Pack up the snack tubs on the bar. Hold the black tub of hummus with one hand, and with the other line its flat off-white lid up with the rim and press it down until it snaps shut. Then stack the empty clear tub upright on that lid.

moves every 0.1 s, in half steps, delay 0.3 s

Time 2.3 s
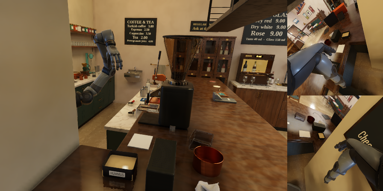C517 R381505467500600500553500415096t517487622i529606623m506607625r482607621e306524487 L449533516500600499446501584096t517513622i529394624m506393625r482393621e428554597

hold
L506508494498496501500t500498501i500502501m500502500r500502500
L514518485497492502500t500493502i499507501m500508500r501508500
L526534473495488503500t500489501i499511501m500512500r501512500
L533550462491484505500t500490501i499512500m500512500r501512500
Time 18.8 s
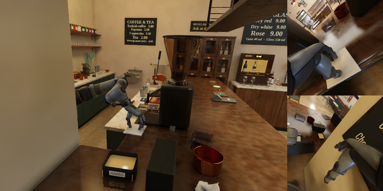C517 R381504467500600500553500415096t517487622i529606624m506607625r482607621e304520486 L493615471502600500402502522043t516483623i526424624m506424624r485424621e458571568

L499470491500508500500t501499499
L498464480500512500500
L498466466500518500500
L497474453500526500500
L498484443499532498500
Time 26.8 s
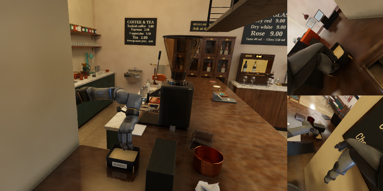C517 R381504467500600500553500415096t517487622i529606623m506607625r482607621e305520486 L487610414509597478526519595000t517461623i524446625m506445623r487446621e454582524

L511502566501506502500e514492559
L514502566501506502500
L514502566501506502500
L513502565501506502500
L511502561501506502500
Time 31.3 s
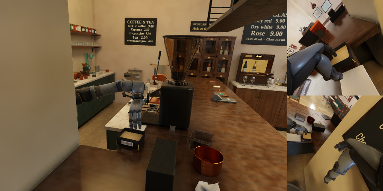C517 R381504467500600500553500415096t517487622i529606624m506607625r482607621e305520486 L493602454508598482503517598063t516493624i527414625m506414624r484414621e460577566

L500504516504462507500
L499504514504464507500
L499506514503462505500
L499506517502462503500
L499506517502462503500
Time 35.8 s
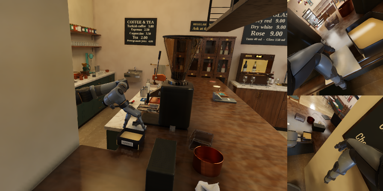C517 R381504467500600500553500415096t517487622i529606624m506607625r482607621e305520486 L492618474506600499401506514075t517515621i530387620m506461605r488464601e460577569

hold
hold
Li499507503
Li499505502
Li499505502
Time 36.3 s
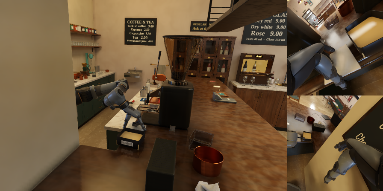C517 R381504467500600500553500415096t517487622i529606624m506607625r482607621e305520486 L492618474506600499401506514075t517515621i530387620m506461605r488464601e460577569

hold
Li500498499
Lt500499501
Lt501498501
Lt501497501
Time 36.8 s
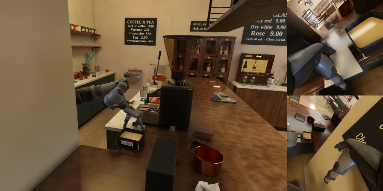C517 R381504467500600500553500415096t517487622i529606624m506607625r482607621e305520486 L492618474506600499401506514072t517516621i529394623m506461605r488464601e460577569

hold
hold
Lt500496502i500496499
Li500497499
Lt499497501
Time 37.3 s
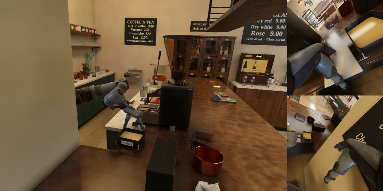C517 R381504467500600500553500415096t517487622i529606624m506607625r482607621e305520486 L492618474506600499401506514072t517516621i529394623m506461605r488464601e460577569

Lt499500500i500501501
Lt499499500i500499499
Lt500499500i500498499
Lt501499501
hold
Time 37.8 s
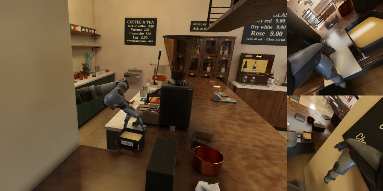C517 R381504467500600500553500415096t517487622i529606624m506607625r482607621e305520486 L492618474506600499401506514071t517513622i529391622m506461605r488464601e460577569

hold
hold
Li499508503
Li499511504
hold
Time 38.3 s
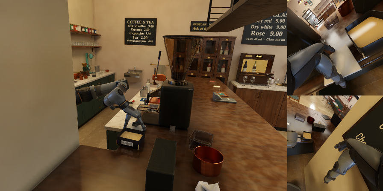C517 R381504467500600500553500415096t517487622i529606623m506607625r482607621e305520486 L492618474506600499401506514071t517512622i530388621m506461605r488464601e460577569

Li499513504
Li499513504
hold
Lt500495502
Lt500494502i499509502
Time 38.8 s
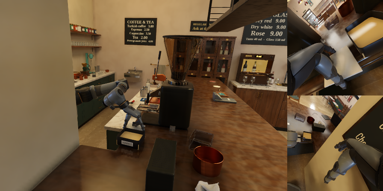C517 R381504467500600500553500415096t517487622i529606623m506607625r482607621e305520486 L492618474506600499401506514070t517515621i529396624m506461605r488464601e460577569

Lt500493503
hold
hold
L500504500
L500500500
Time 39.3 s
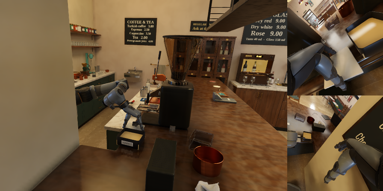C517 R381504467500600500553500415096t517487622i529606624m506607625r482607621e305520486 L492618474507600498401507514071t517518620i528400625m506461605r488464601e460577569

L500488500
L499476498501502502500
L501464497501506502500
L502456499501514502500t501497501i500503501
L501452502500522500500i500501500
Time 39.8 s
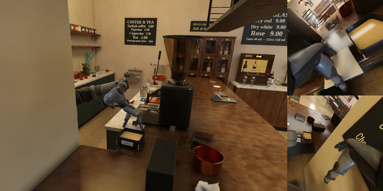C517 R381504467500600500553500415096t517487622i529606623m506607625r482607621e305520486 L492616474506600499401506514066t517516621i528405627m506461605r488464601e460577569

L501460502500524500500
L501480502500514500500
hold
L499502498
Li500497500
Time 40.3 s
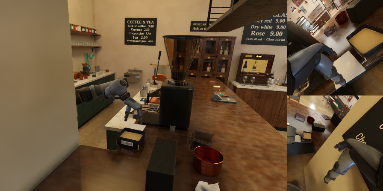C517 R381504467500600500553500415096t517487622i529606624m506607625r482607621e305520486 L492605474505600498405506530057t518510623i527411628m506461605r488464601e459575571

L500500500t499505498i501487497
hold
Li501489497
Li501489496
Lt500501500i501489496
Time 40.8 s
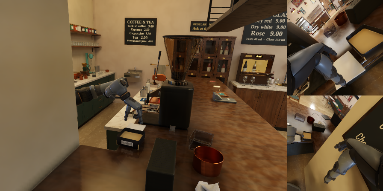C517 R381504467500600500553500415096t517487622i529606624m506607625r482607621e305520486 L492605473505600498405506530063t517512622i528404626m506461605r488464601e459574572

Li501489495
Li501491496
hold
hold
L498508501500496500500
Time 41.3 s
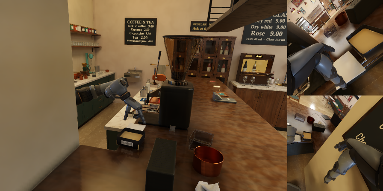C517 R381504467500600500553500415096t517487622i529606623m506607625r482607621e305520486 L492605474505600498405506530075t517516621i530388621m506461605r488464601e459574572

L497520502500490500500
L494534501500484500500
L492540502500480500500
L495538503500482500500
L497532502500488500500
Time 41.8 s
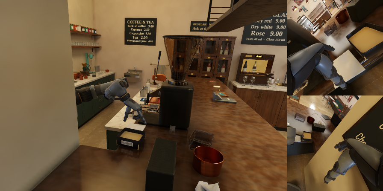C517 R381504467500600500553500415096t517487622i529606624m506607625r482607621e305520486 L492608474505600499403505525077t517516621i530383618m506461605r488464601e459575571

L498524501
L498518501
L498512501
L500508500
hold
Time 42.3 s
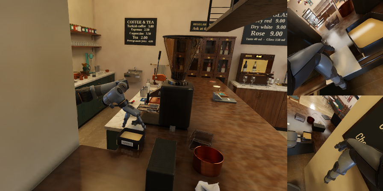C517 R381504467500600500553500415096t517487622i529606623m506607625r482607621e305520486 L491617474505600499401505514077t517516621i530383618m506461605r488464601e460577569

hold
hold
Li499511505
Li499512505
Li499511505
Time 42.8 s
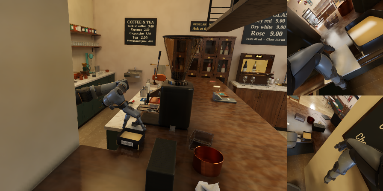C517 R381504467500600500553500415096t517487622i529606623m506607625r482607621e305520486 L491618474505600499401505514077t517516621i530383618m506461605r488464601e460578569

Li499508503
Li499510503
hold
Lt501498501
Lt501496502
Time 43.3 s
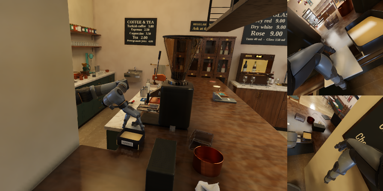C517 R381504467500600500553500415096t517487622i529606624m506607625r482607621e305520486 L491618474506600499401506514072t517516621i529394623m506461605r488464601e460577569

Lt502494503
Lt501492503
Lt501490504
hold
hold
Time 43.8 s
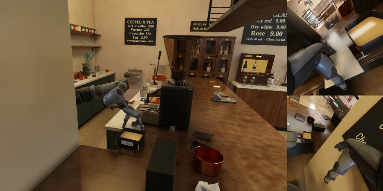C517 R381504467500600500553500415096t517487622i529606624m506607625r482607621e305520486 L491618474506600499401506514071t518517621i529397624m506461605r488464601e460577570

L500500500
L500498500
L502496499
L502494499
L500490500
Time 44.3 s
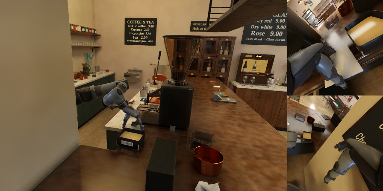C517 R381504467500600500553500415096t517487622i529606623m506607625r482607621e305520486 L490618474506600499401506514070t518514621i529395624m506461605r488464601e460577570

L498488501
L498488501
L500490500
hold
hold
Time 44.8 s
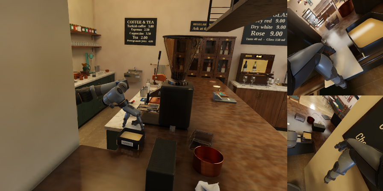C517 R381504467500600500553500415096t517487622i529606623m506607625r482607621e305520486 L491616474505600499401505514069t518514621i529395624m506461605r488464601e460577569

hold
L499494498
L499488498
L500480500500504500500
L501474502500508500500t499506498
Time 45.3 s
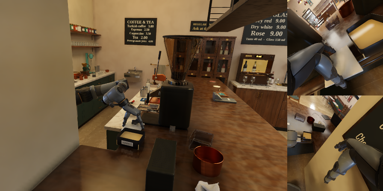C517 R381504467500600500553500415096t517487622i529606624m506607625r482607621e305520486 L491615474505600499401505514069t518514621i529395624m506461605r488464601e460577569

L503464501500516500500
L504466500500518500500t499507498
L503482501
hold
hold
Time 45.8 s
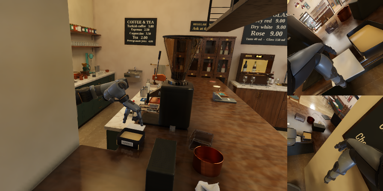C517 R381504467500600500553500415096t517487622i529606624m506607625r482607621e305520486 L491608474505600499403505523066t518514621i528402626m506461605r488464601e459576570

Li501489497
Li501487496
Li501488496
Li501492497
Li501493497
